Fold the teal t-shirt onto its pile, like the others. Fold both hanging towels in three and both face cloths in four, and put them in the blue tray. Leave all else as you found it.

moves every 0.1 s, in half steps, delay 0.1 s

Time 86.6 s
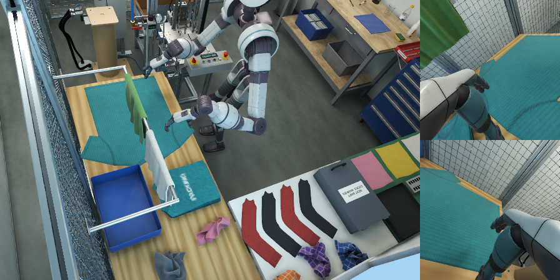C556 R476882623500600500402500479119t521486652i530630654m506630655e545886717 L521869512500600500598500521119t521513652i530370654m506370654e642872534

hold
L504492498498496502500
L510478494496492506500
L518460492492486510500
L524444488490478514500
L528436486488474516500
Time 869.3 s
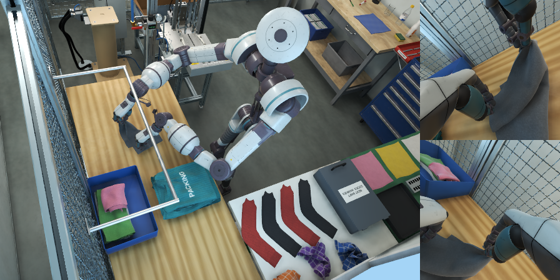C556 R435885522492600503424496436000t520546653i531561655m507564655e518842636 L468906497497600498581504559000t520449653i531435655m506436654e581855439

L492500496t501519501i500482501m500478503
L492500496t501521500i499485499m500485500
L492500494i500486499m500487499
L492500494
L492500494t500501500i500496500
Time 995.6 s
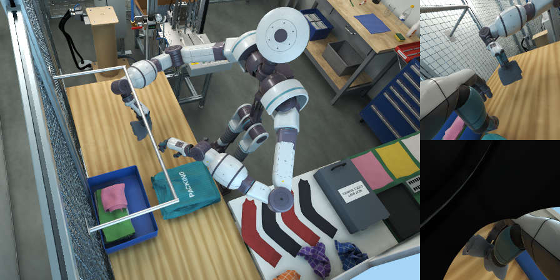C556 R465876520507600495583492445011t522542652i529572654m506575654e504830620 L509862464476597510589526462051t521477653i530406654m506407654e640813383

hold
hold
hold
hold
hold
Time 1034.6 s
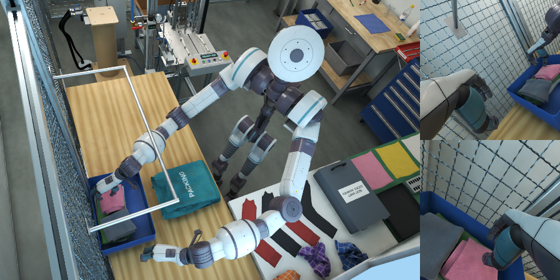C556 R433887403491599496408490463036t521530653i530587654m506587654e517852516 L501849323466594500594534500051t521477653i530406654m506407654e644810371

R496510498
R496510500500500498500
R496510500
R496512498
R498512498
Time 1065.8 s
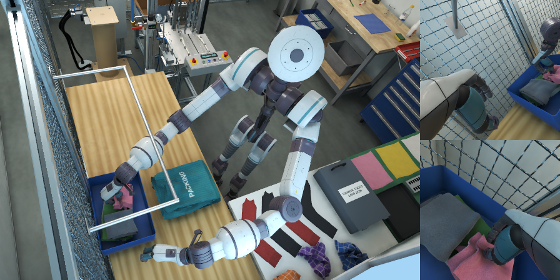C556 R443903404518598507409519464008t522542654i530571655m506570655e519850508 L501849323466594500594534500051t521477653i530406654m506407654e644810371

hold
Rt502524492i499485494
Rt502525492m501491496
hold
Ri500485494
hold
R500498500500498502500
R500494500500498504500i500484494
R500490500498500506500
R502488500496500508500
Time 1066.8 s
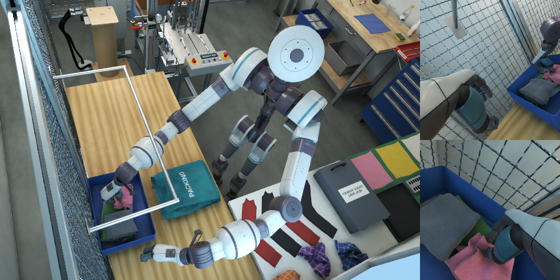C556 R443903404516598507409518463007t521542654i529570655m505569655e519850508 L501849323466594500594534500051t521477653i530406654m506407654e644810371

R500486500496500510500
R500486500496500510500
R500484500496500510500
R500486500496500510500m501490496
R500486500496500510500
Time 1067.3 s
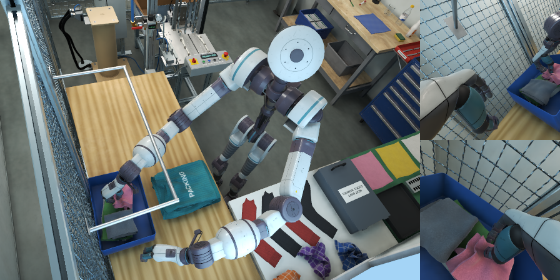C556 R443899404508600503408509463007t522543654i530571655m505569655e520853512 L501849323466594500594534500051t521477653i530406654m506407654e644810371

R500488500498500510500
R500488500498500508500t502525491
R500492500498500504500
R500496500498500502500
hold
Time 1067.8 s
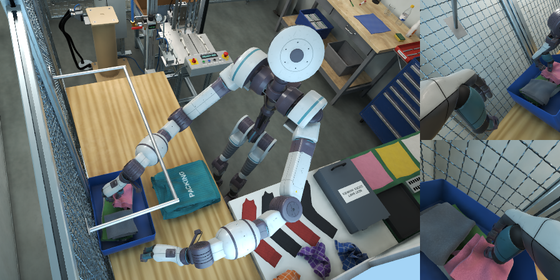C556 R442895404501600501407501463007t522543654i530571655m506569656e520855515 L501849323466594500594534500051t521477653i530406654m506407654e644810371

hold
hold
R500494500500500504500
R502486502498500508500
R502478502496500512500
R502474502494500516500
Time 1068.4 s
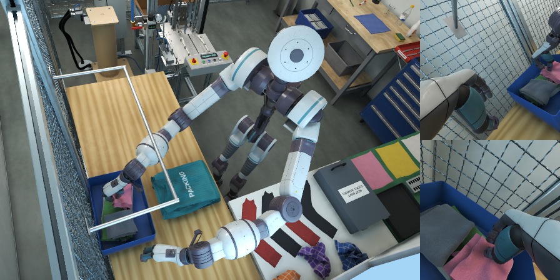C556 R442894404498600500407498463006t522543654i530571655m506569656e520856516 L501849323466594500594534500051t521477653i530406654m506407654e644810371

R500470502492500518500
R500470502492500518500e498508526
R498472502494500518500
R498474502494500518500m501490495
R498478502492500520500
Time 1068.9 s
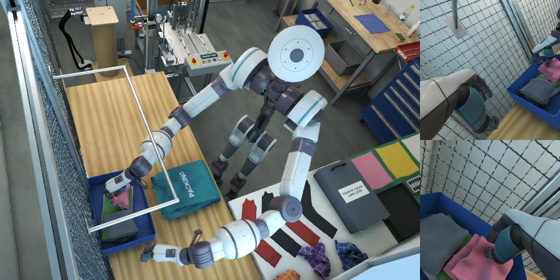C556 R442885404482598493409481463006t522544653i530571655m506569656e521858522 L501849323465594500594535500051t521477653i530406654m506407654e644810371

R498480500492500520500
R496480498492500520500
R496482498492500520500t502523492
R494482500492500520500
R494484500492500520500
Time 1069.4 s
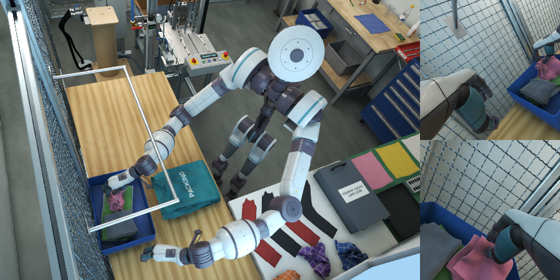C556 R440880404465593486414463465006t522544653i530571656m506569656e522861527 L501849323466594500594534500051t521477653i530406654m506407654e644810372

R494486498494500518500
R496492498496500514500
hold
R498500500
hold
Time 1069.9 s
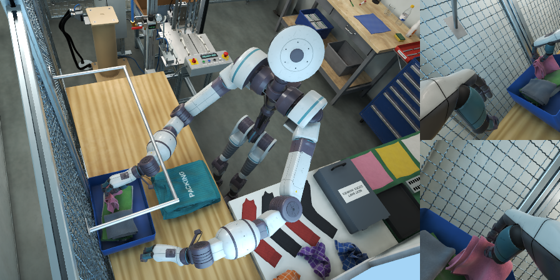C556 R438876404454587482420450467006t522544653i530571656m506569656e524863529 L501849323466594500594534500051t521477653i530406654m506407654e644810372

hold
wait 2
R506498502500500496500
R510496504502502492500
R514494506504504488500
R518492506506504484500
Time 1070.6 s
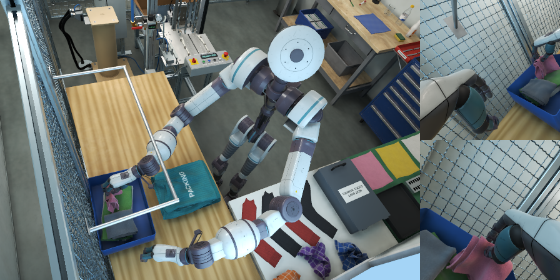C556 R439876404456588483418453468006t522544653i530571656m506569656e523863529 L501849323466594500594534500051t521477653i530406654m506407654e644810372

R520492506506504482500
R520492506506504480500
R520494506506504480500e492490486
R518494506506504480500
R514496506508504482500
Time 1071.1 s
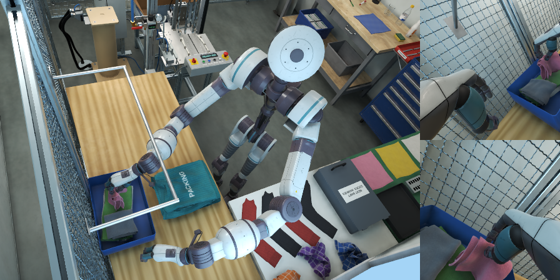C556 R445874406470595489411468469006t521544654i530571655m506569656e523862526 L501849323466594500594534500051t521477653i530406654m506407654e644810372

R514496504508504480500
R516498506506504480500
R518500506506504480500
R518502506506504480500
R518502506506506480500
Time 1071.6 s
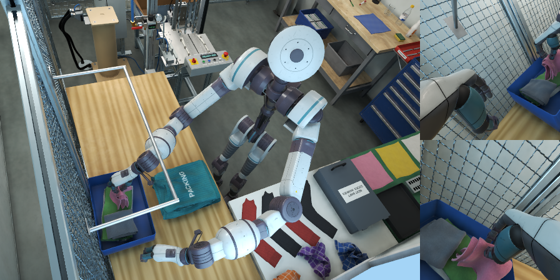C556 R450874408486599495405486471006t521543654i530570655m506569656e522860521 L501849323466594500594534500051t521477653i530406654m506407654e644810371

R514504506506506482500
R510508502506504482500
R502514500506502484500
R498520500504502488500
R494524498502502492500
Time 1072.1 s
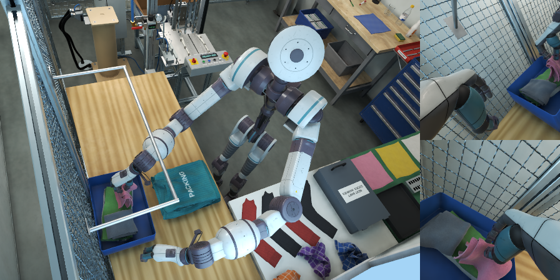C556 R454876409503600500403503474006t521543654i530570655m506569656e522858516 L501849323466594500594534500051t521477653i530406654m506407654e644810371

R490524498502500494500
R484520496
R478518496500500498500
R476518496
R476518494500500498500
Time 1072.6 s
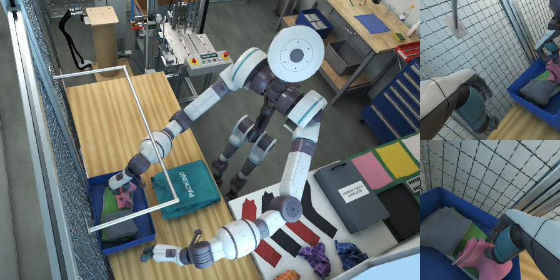C556 R450882409507600502404508475006t521543654i530569655m506568656e522856514 L501849323466594500594534500051t521477653i530406654m506407654e644810371

R478518494
R480518494
R482520496
R482520496
R480520496
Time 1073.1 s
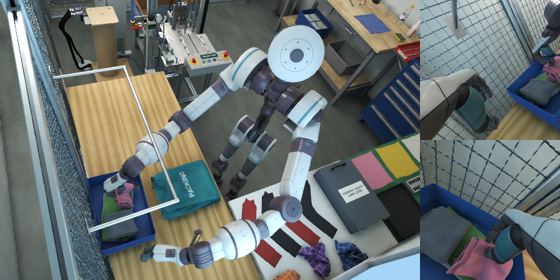C556 R445887407508600502404509474006t521543654i530569655m506568656e521854511 L501849323466594500594534500051t521477653i530406654m506407654e644810371

R482522494
R482522494
R482522496
R482520496
R484522496
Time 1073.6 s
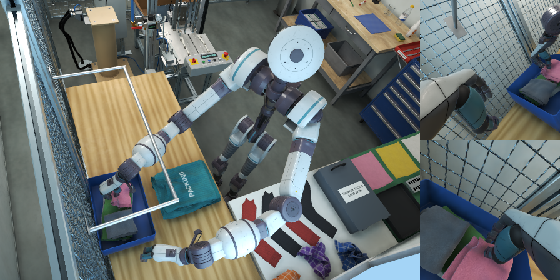C556 R440893406508600502404509474006t521543654i530569655m506568656e520852509 L501849323466594500594534500051t521477653i530406654m506407654e644810371

R484524496
R486524498
R488520498
R492514498
hold
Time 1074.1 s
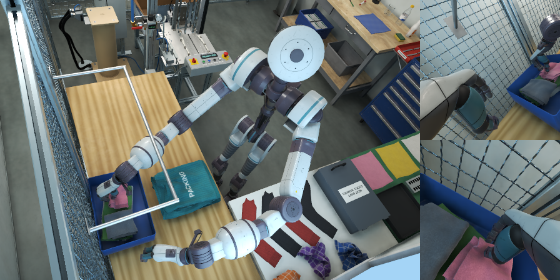C556 R436899405509600502404509474006t521543654i530569655m506568656e520851507 L501849323466594500594534500051t521477653i530406654m506407654e644810371

R500502500
hold
hold
R500494500500502502500
R500486500500502504500
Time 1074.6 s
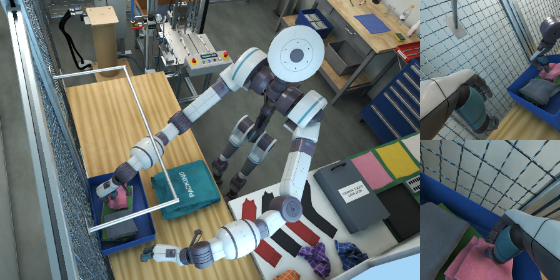C556 R436900405508600502404508475006t521543654i530569655m506568656e520851507 L501849323466594500594534500051t521477653i530406654m506407654e644810371

R504476500498502506500
R506470502498502508500
R508470502498502508500e496504516
R508470502500502508500e496504514
R510470500500502508500
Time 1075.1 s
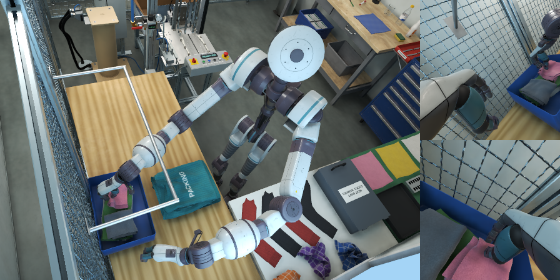C556 R437893405501600500403501476006t521543654i530570655m506569656e520852509 L501849323466594500594534500051t521477653i530406654m506407654e644810371

R512472500498502508500
R512468500498502508500
R512466502498502508500
R516472504498502508500
R516474504498504508500
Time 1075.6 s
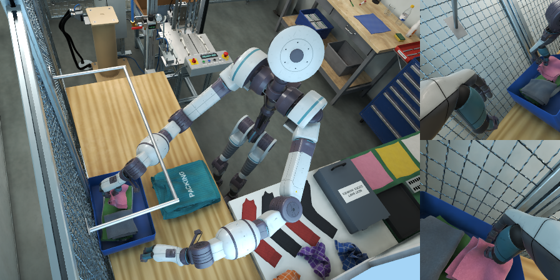C556 R439884405493600498403493478005t521543654i530570655m506569656e521854512 L501849323466594500594534500051t521477653i530406654m506407654e644810371

R518474502500504510500
R520472502500502510500
R522476504500502508500
R522476506498504508500
R524478504498504508500
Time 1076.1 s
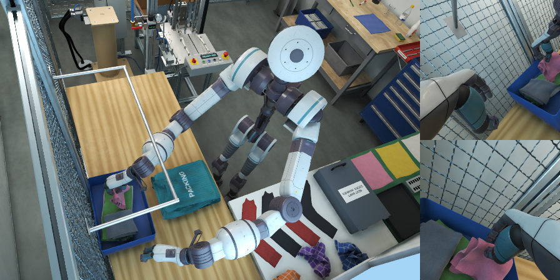C556 R444878406485599497403485481005t521544654i530570655m506569656e523857515 L501849323466594500594534500051t521477653i530406654m506407654e644810371

R526482504500504508500
R530490504500502506500
R532498506500502504500
R532502508
R530504506e506510512
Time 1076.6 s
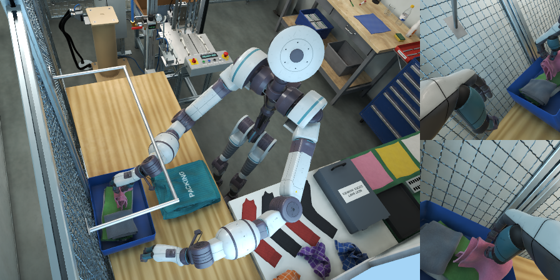C556 R451874408479598496404479484005t520544653i530570655m506569656e526861518 L501849323466594500594534500051t521477653i530406654m506407654e644810371

R528512506500500498500
R522518508502500496500
R514524504502500494500
R504526502502500492500
R492528500502500488500
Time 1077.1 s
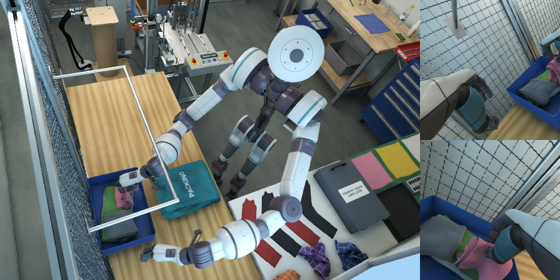C556 R457879409482598497403482484005t520544653i530570655m506569656e528864520 L501849323466594500594534500051t521477653i530406654m506407654e644810371

R482526498502500486500
R476524496502500486500
R474522496502500486500
R474522498502500488500
R476522496502500490500
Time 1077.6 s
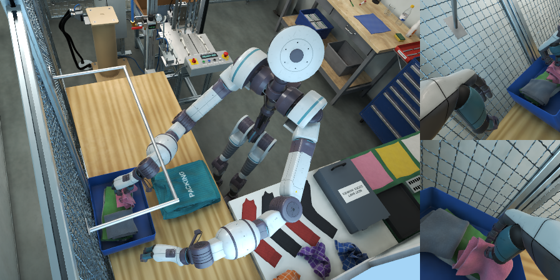C556 R453885409495600499402495483005t520543654i530570655m506569656e527862517 L501849323466594500594534500051t521477653i530406654m506407654e644810371

R478524496500500490500
R478522496500500490500
R476524498502500490500
R476524496502500490500
R478524496500500490500
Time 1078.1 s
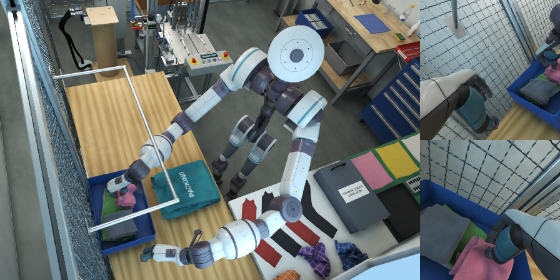C556 R447892408504600501402504483005t520543654i530569655m506569656e525858512 L501849323466594500594534500051t521477653i530406654m506407654e644810371

R480526496500500490500
R480526498502500492500
R480524496502500492500
R486522498500500492500
R490516498500500492500
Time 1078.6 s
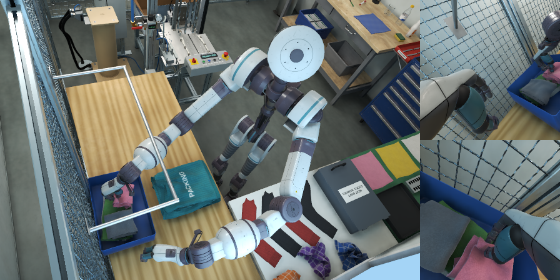C556 R442899407513599503402513483005t520543654i530569655m506569656e523854507 L501849323466594500594534500051t521477653i530406654m506407654e644810371

hold
R498504500
hold
hold
R500500500
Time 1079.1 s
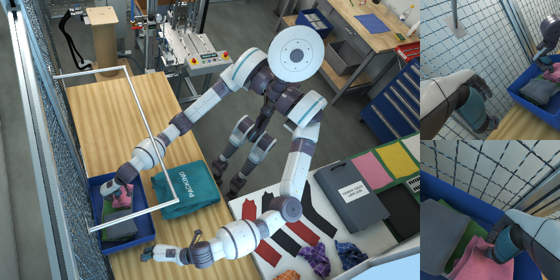C556 R441900407516599503403516483005t520543654i530569655m506569656e522852506 L501849323466594500594534500051t521477653i530406654m506407654e644810371

hold
R500500500500502502500
R500494500498502504500
R502486500498500508500
R504474500498500512500
R506466500498500516500
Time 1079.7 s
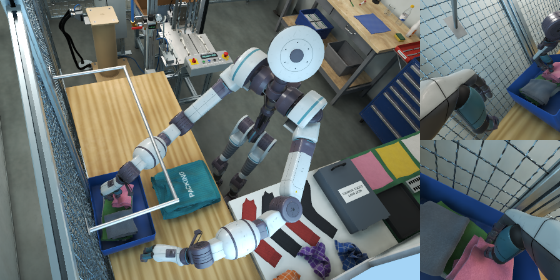C556 R441898407511599502402511484005t520543654i530569655m506569656e523853507 L501849323466594500594534500051t521477653i530406654m506407654e644810371

R508464500498500518500e500510524
R508466502498500516500
R508464502498500514500
R508464502498500512500
R510466500498500512500
